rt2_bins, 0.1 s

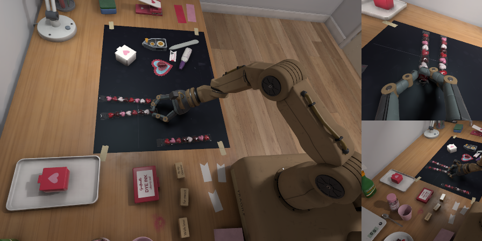R 414 -295 14, 85 4 -53, 20 -95 25, 10, tips 0 -13 120, 10 3 117, -10 20 123. Camera 470 66 625, -20 -46 -87, -98 11 17

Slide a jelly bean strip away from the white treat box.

0 128 128 128 128 128 128 217 128 127 128 128 128 128 128 128 128
